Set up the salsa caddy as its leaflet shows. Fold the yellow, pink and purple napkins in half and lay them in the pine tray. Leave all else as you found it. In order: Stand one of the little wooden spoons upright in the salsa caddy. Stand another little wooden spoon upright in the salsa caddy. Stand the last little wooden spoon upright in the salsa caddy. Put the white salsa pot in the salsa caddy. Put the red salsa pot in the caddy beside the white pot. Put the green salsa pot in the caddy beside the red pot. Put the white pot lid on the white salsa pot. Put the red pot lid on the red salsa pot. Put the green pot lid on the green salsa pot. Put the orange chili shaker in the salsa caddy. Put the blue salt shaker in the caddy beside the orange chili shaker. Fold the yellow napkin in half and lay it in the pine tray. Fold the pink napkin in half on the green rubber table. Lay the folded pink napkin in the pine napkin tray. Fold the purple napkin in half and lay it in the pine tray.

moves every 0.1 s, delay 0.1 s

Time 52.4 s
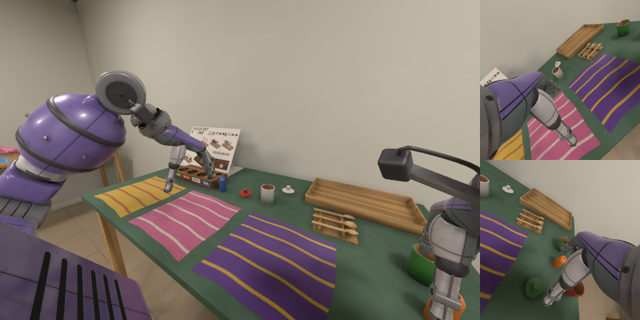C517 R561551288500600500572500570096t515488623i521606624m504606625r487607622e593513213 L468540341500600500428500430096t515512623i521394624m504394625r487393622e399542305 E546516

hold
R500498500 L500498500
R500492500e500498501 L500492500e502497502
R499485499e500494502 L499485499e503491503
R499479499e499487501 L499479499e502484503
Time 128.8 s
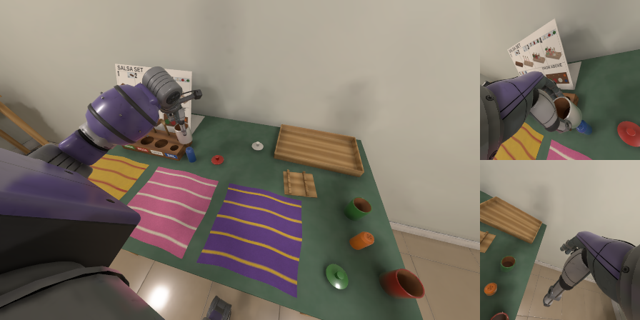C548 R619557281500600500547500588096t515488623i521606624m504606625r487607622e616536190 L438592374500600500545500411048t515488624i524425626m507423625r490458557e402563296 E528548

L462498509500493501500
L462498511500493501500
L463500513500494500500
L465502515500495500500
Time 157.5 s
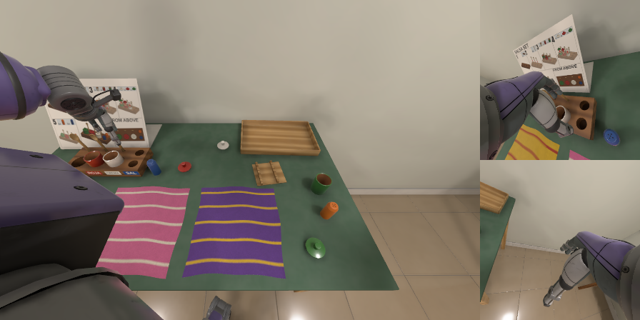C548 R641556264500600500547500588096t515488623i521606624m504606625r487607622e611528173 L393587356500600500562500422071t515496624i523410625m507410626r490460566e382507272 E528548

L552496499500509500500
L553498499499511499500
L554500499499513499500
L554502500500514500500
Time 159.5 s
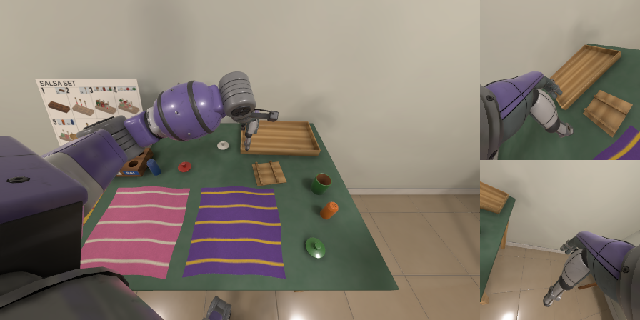C548 R641556264500600500547500588096t515488623i521606624m504606625r487607622e611528173 L509589353500600500471499404071t515496624i523410625m507410626r490460566e430560316 E528548

L551505483501511499500
L551506482501511500500
L551506482500511500500e540502503
L550506483500511499500
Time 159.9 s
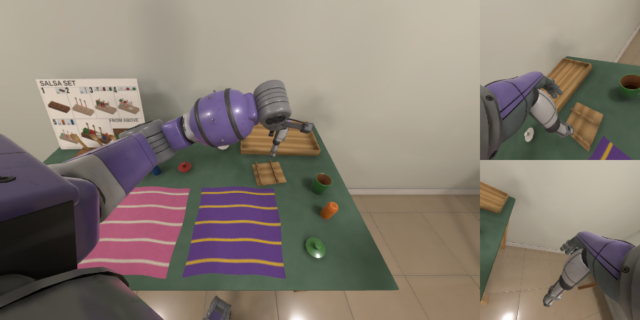C548 R641556264500600500547500588096t515488623i521606624m504606625r487607622e611528173 L531591346500600500455500410071t515496624i523410625m507410626r490460566e448564319 E528548

L550505483500511499500
L551505482500511500500
L550505482500511499500
L549507482500511499500
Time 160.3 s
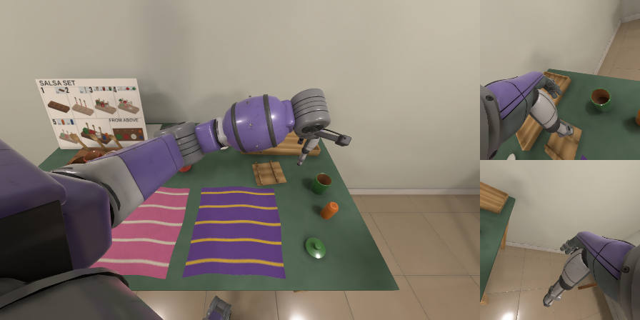C548 R641556264500600500547500588096t515488623i521606624m504606625r487607622e611528173 L556594338499600499440499420071t515496624i523410625m507410626r490460566e470564317 E528548

L542516486501510499500e531500490
L532525489501507499500e523504490
L518528494500504499500
L506526498
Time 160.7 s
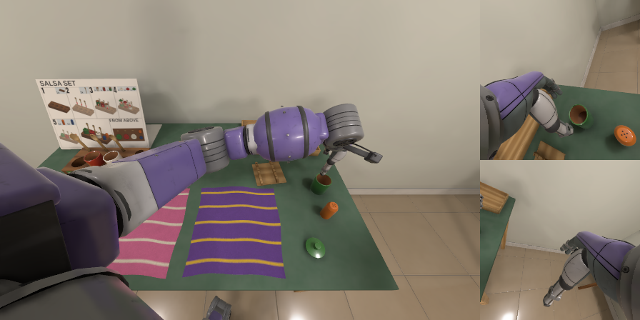C548 R641556264500600500547500588096t515488623i521606624m504606625r487607622e611528173 L572601332500600500430500429071t515496624i523410625m507410626r490460566e480565313 E528548

L500515500
L499505500
hold
hold
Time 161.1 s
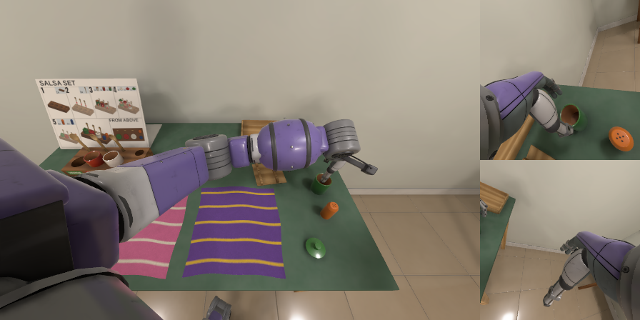C548 R641556264500600500547500588096t515488623i521606624m504606625r487607622e611528173 L573607332500600500429500429071t515496624i523410625m507410626r490460566e480567312 E528548

L499505500
L499509500
L500514501
L501517500
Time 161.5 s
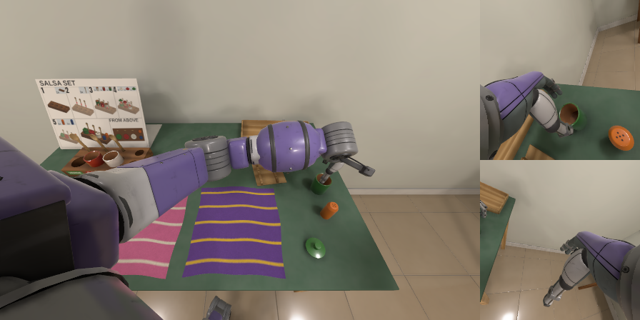C548 R641556264500600500547500588096t515488623i521606624m504606625r487607622e611528173 L573608332500600500430500429071t515496624i523410625m507410626r490460566e480568311 E528548

L500519499500500501500
L500517500
L500514500
L500510500
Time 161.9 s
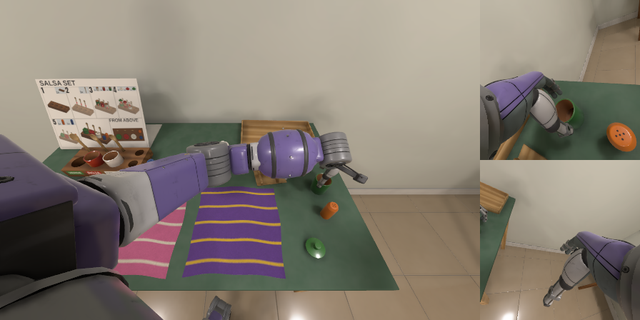C548 R641556264500600500547500588096t515488623i521606624m504606625r487607622e611528173 L573616332500600500430500429071t515496624i523410625m507410626r490460566e480571309 E528548

L500505500
hold
hold
hold
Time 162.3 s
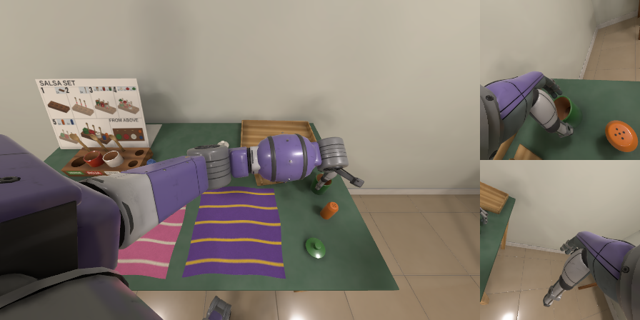C548 R641556264500600500547500588096t515488623i521606624m504606625r487607622e611528173 L573619332500600500430500429071t515496624i523410625m507410626r490460566e480572309 E528548

Lt500494500i500505500m500505500
hold
Li500505500m500505500
Lt500495500i500505500m500505500
Li500505500m500505500
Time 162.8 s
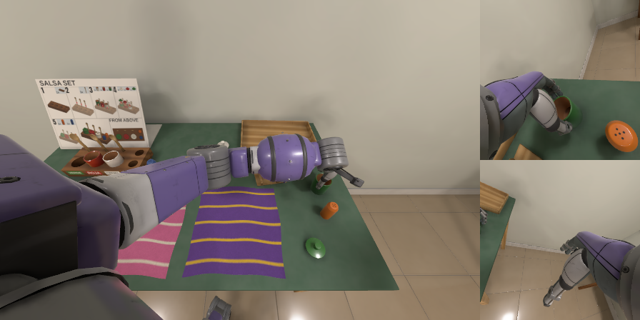C548 R641556264500600500547500588096t515488623i521606624m504606625r487607622e611528173 L573619332500600500430500429059t516490624i523416625m506416626r490460566e480572309 E528548

Lt499496500i500505500m500505500
Lt499501500i500505500m500505500
Li500505500m500506500
Li500505500m500506500
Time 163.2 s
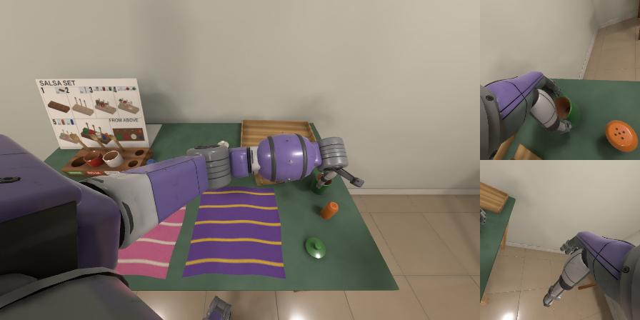C548 R641556264500600500547500588096t515488623i521606624m504606625r487607622e611528173 L573619332500600500430500429053t515490624i523422626m506422626r490460566e480572309 E528548

Lt500498500i500501500m500501500
Lt501489500i500502500m500502499r500500499
Lt501481498i500505499m500506498r500500497
Lt501477497i499509498m499509497
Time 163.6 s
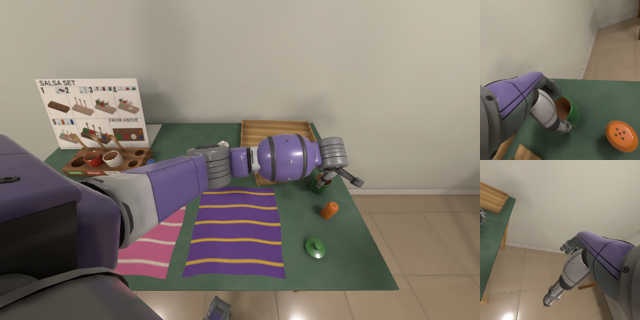C548 R641556264500600500547500588096t515488623i521606624m504606625r487607622e611528173 L573619332500600500430500429050t515488625i524423626m507423626r490460565e480572309 E528548

Lt501480497m499510497r500500497
Lt501478497i499512498m500512497r500500497
hold
Lr500500497
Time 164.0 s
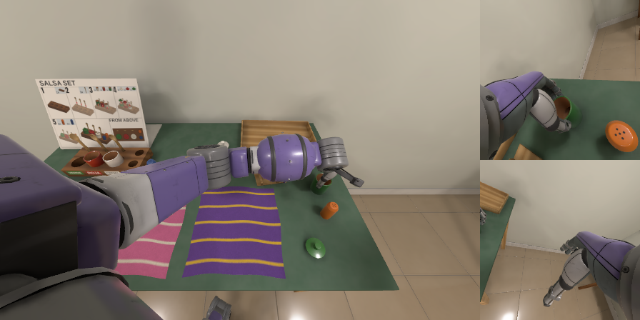C548 R641556264500600500547500588096t515488623i521606624m504606625r487607622e611528173 L573619332500600500430500429049t515488625i524424625m507424625r490460561e480572309 E528548

hold
Lr500499497
L500493500
L500481500
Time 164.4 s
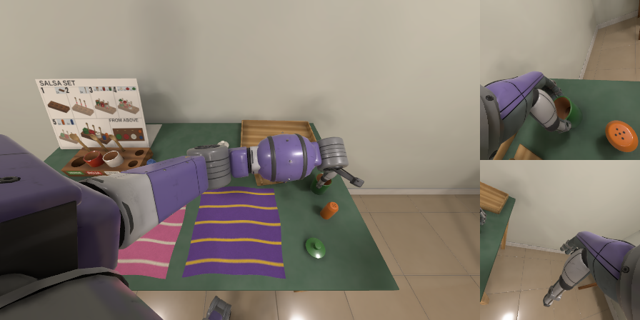C548 R641556264500600500547500588096t515488623i521606624m504606625r487607622e611528173 L573618332500600500430500429049t515488625i524424625m507424625r490459558e480572309 E528548

L499467500i499510498r500499499e500485509
L499455500e501480512
L492451503500498500500e497480513
L479456507500495500500t502478496r500499499e487484513
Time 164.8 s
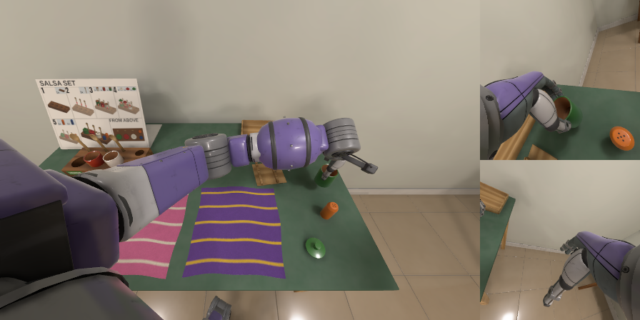C548 R641556264500600500547500588096t515488623i521606624m504606625r487607622e611528173 L572603332500600500430500429049t515488625i524424625m507424625r490458557e480566312 E528548

L466467512500491500500e477490513
L455482515500488500500e468497511
L450493517499487501500
L450496517499487501500
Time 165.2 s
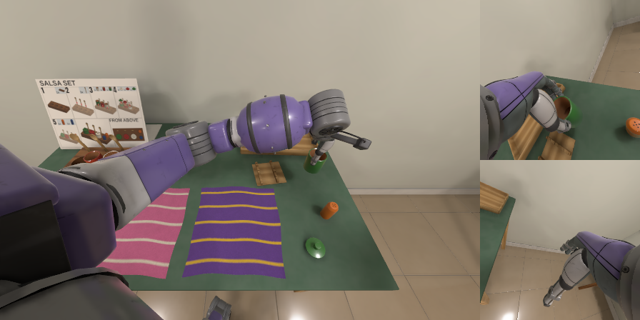C548 R641556264500600500547500588096t515488623i521606624m504606625r487607622e611528173 L554591338500600500442500418049t515488624i524424625m507424625r490457556e466563318 E528548

L448497517500486501500
L448497517500486500500
L449498517500486500500e461498501
L448498518499486501500e460495500
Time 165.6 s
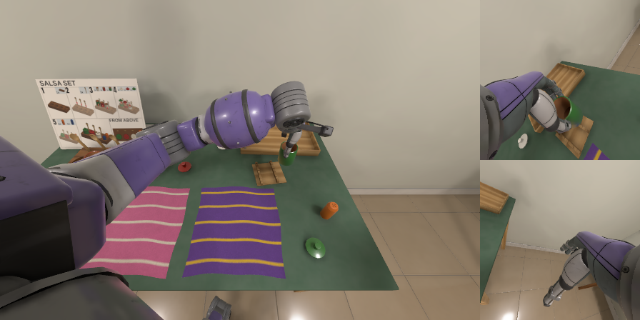C548 R641556264500600500547500588096t515488623i521606624m504606625r487607622e611528173 L535590344501600500458501409049t515488624i524424625m507424625r490457556e454564319 E528548

L449497517499487501500e462495498
L449496517500486501500e462494495
L448497515500486501500e461493493
L448496513500487500500
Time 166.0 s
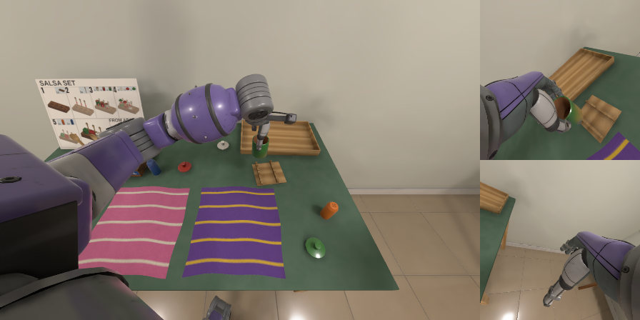C548 R641556264500600500547500588096t515488623i521606624m504606625r487607622e611528173 L510588353500600500480500402049t515488624i524424625m507424625r490457556e432561317 E528548

L447499510500487500500
L447498507500488500500
L447498503500489501500
L447499500500490501500
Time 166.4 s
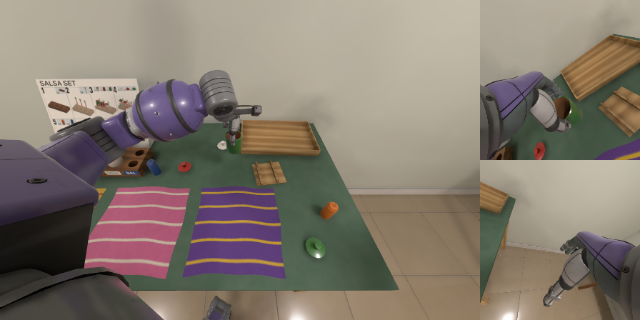C548 R641556264500600500547500588096t515488623i521606624m504606625r487607622e611528173 L487587356500600500498500400049t515488624i524424625m507424625r490457556e414556311 E528548

L447500499499490500500
L447500499499490500500
L446499499500489501500
L446499498500489501500
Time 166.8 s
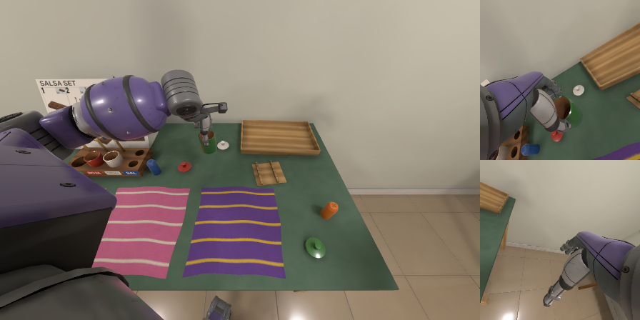C548 R641556264500600500547500588096t515488623i521606624m504606625r487607622e611528173 L466588355500600500511500401049t515488624i524424625m507424625r490457556e401549303 E528548

L446499498500490500500t503478496
L446499498500490500500
L446499498500489500500e481451470
L447499498499490500500
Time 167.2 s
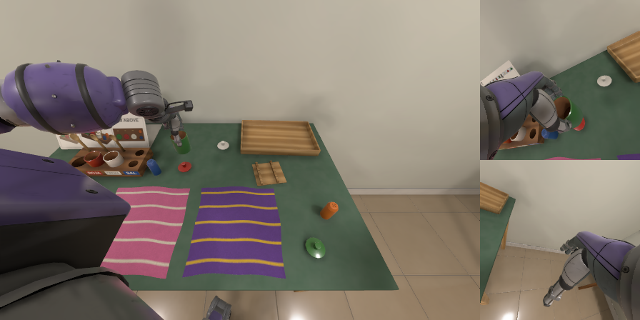C548 R641556264500600500547500588096t515488623i521606624m504606625r487607622e611528173 L440587354500600500528500404049t516488624i524424625m507424625r490457556e386524287 E528548

L445499498500489500500
L445499498500489500500
L446500498500490500500
L447499499500490500500
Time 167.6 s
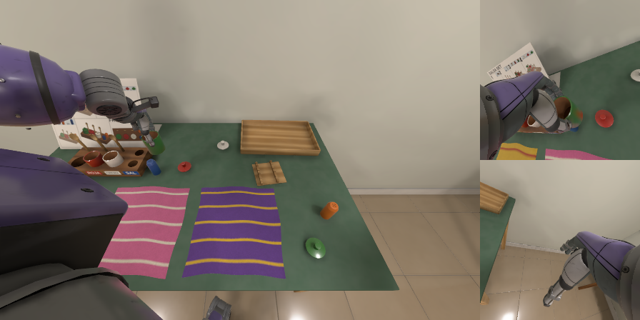C548 R641556264500600500547500588096t515488623i521606624m504606625r487607622e611528173 L417587353501600500543500410049t516488624i524424625m507424625r490457556e383509276 E528548

L447499499500490501500
L446499498500489501500t500478497i498511499
L447500499500489500500
L446500500500490500500
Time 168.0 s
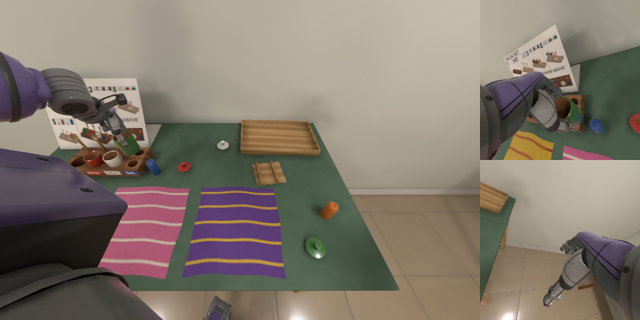C548 R641556264500600500547500588096t515488623i521606624m504606625r487607622e611528173 L396587352500600500555500417049t516488624i524424625m507424625r490457556e383503271 E528548

L446501502500491501500
L446502503500492501500
L446503504500492500500
L446503505500493500500
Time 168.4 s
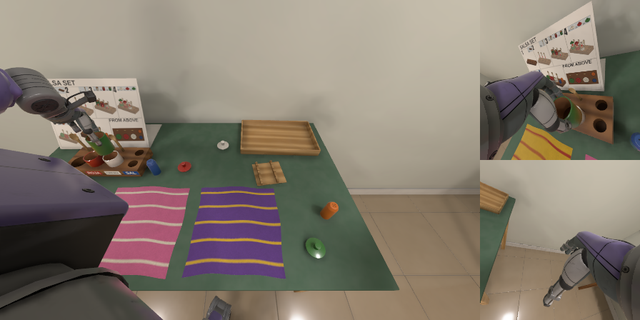C548 R641556264500600500547500588096t515488623i521606624m504606625r487607622e611528173 L373587353500600500566500425049t515488624i523424626m507424625r490457556e383501269 E528548

L447503506500493501500
L447503505500492501500
L448504505500492501500
L446505506500492501500
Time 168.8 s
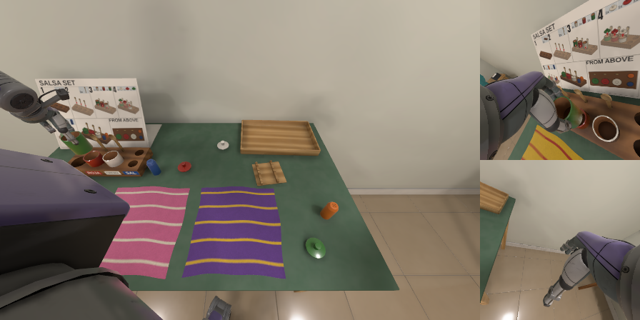C548 R641556264500600500547500588096t515488623i521606624m504606625r487607622e611528173 L350589355501600499574499432049t515488624i523424626m507424625r490457556e383506272 E528548

L456515505501494501500
L471533503501496500500
L486539502
L495534501
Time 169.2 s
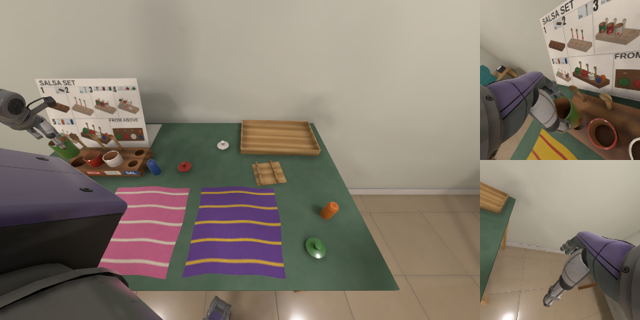C548 R641556264500600500547500588096t515488623i521606624m504606625r487607622e611528173 L334599357501600500579499438049t515488624i523424626m507424625r490457556e383518279 E528548

L499521500
L501509500500500501500
hold
hold
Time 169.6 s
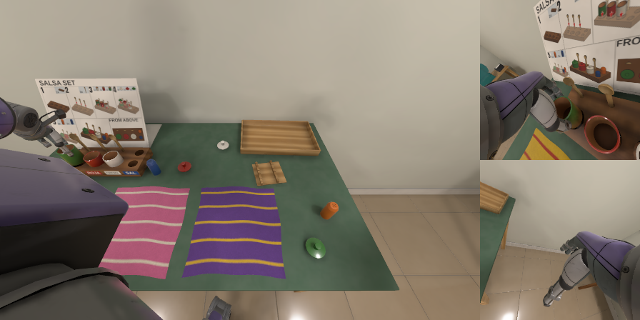C548 R641556264500600500547500588096t515488623i521606624m504606625r487607622e611528173 L333606357500600500579500438049t515488624i523424626m507424625r490457556e383524283 E528548

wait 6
L500500500
L499501500
L499503500
L500504500
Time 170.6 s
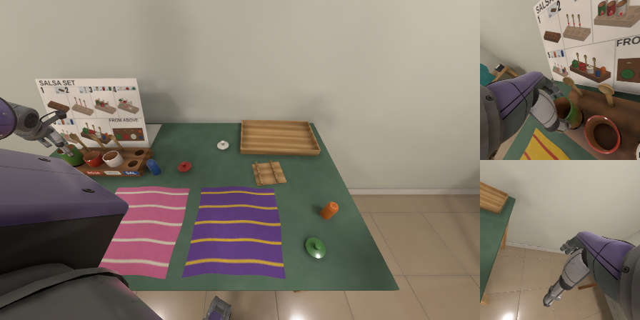C548 R641556264500600500547500588096t515488623i521606624m504606625r487607622e611528173 L333607357500600500579500438049t515488624i523424626m507424625r490457556e384524283 E528548

L501505500
L500505500
L500505500
L500505500
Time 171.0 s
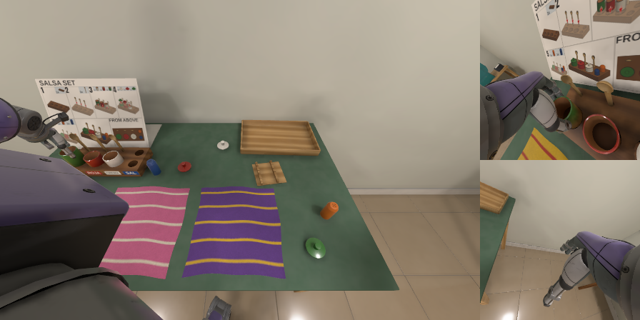C548 R641556264500600500547500588096t515488623i521606624m504606625r487607622e611528173 L333609357500600500579500438049t515488624i523424626m507424625r490457556e384526284 E528548

L500505500
L500505500
L500505500
L500505500
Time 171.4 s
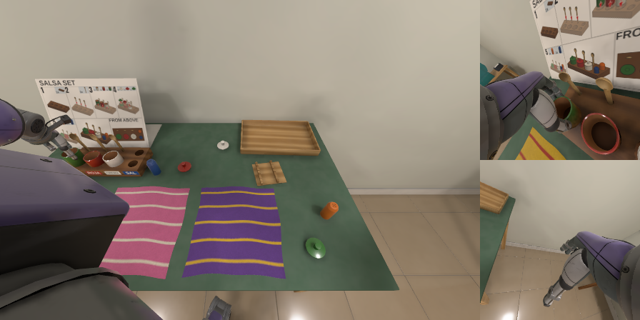C548 R641556264500600500547500588096t515488623i521606624m504606625r487607622e611528173 L333611357500600500579500438049t515488624i523424626m507424625r490457556e384527285 E528548

L500505500t500478497i499511498m500510498
L500504499
L500505499
L500505500
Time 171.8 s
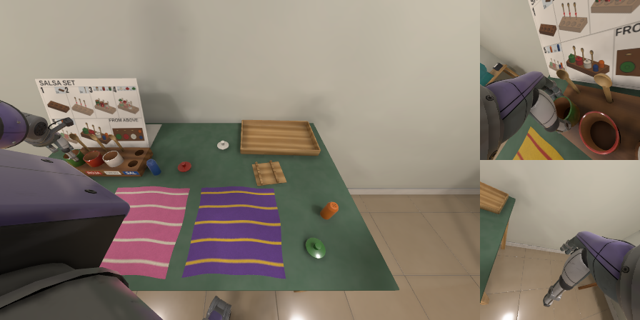C548 R641556264500600500547500588096t515488623i521606624m504606625r487607622e611528173 L333613357500600500579500438049t514488624i524424626m507423626r490457556e384528285 E528548

L500505500
L500505500
L500504500
L500499500
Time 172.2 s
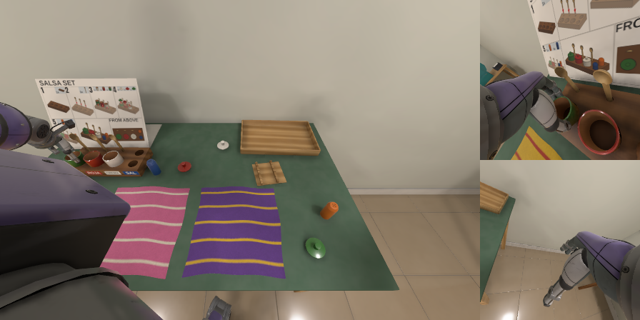C548 R641556264500600500547500588096t515488623i521606624m504606625r487607622e611528173 L333615357500600500579500438049t514488624i524425626m507424626r490457556e385529286 E528548

hold
L500500501t503477496i499510498
hold
hold
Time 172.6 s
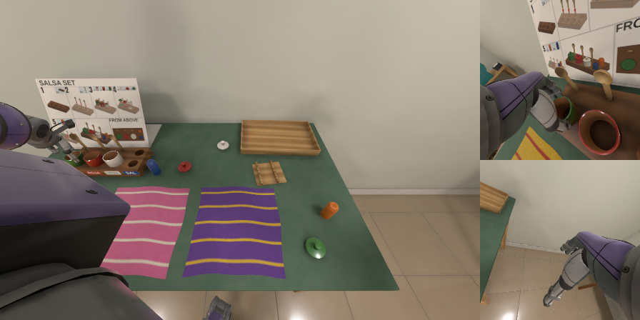C548 R641556264500600500547500588096t515488623i521606624m504606625r487607622e611528173 L333615357500600500579500438049t515488624i524424626m507424626r490457556e385529286 E528548

hold
Lt501484498i499508499m499508498
Lt500495500i500502500m500502500
Lt500501500i500499500m500499500
Lt500501500i500499500m500499500
Lt500501500i500498500m500498500
Lt500502500i500497500m500497500
Lt500505500i500492500m500492500r500501502
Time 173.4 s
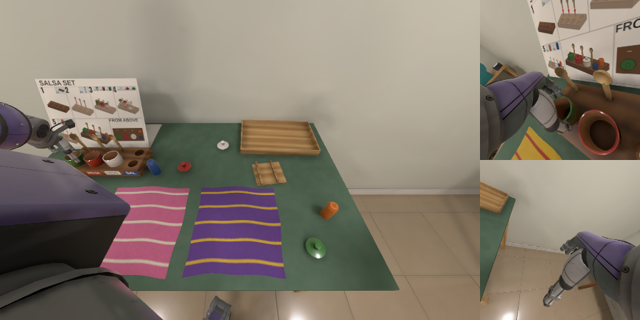C548 R641556264500600500547500588096t515488623i521606624m504606625r487607622e611528173 L333615357500600500579500438054t515491624i524422626m507421626r490457556e385529286 E528548

Li500492500r500501505
Lt500501500r500501505
Lr500501506
Lt500498500r500501505
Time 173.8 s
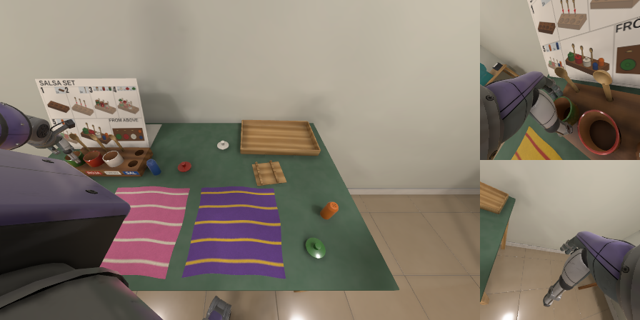C548 R641556264500600500547500588096t515488623i521606624m504606625r487607622e611528173 L333615357500600500579500438065t515494624i524414626m507414626r490459562e385529286 E528548

Lr500501504
hold
hold
L500488500r500500501
L500474500
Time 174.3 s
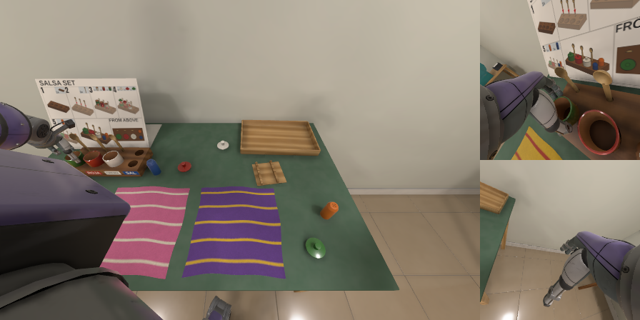C548 R641556264500600500547500588096t515488623i521606624m504606625r487607622e611528173 L333615357500600500579500438064t515493624i524414626m507414626r490460565e385529286 E528548

L501461499m500500499
L505454500
L518458501500503500500
L532467502500505500500
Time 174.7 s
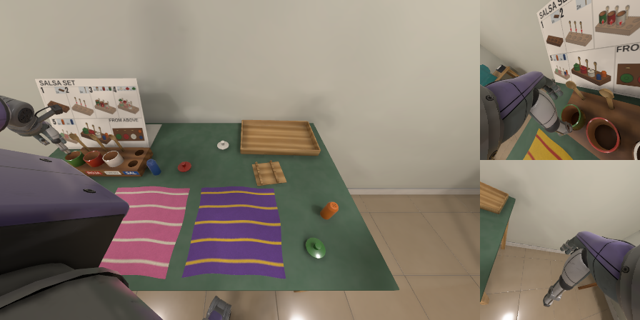C548 R641556264500600500547500588096t515488623i521606624m504606625r487607622e611528173 L334597357500600500579500438064t515493624i524414626m507414625r490459566e383516279 E528548

L543478502500507499500
L550489503500508499500
L552495503499508499500
L552496503499508500500
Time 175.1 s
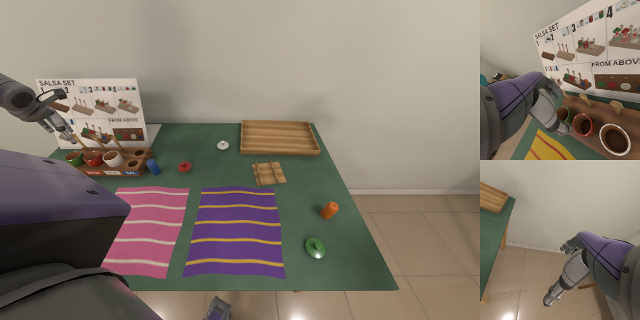C548 R641556264500600500547500588096t515488623i521606624m504606625r487607622e611528173 L353589359500600500572501430064t515493624i524414626m507414625r490459566e383507274 E528548

L553495503500509499500
L552495503500508499500
L552497504500508499500
L552499505500508499500
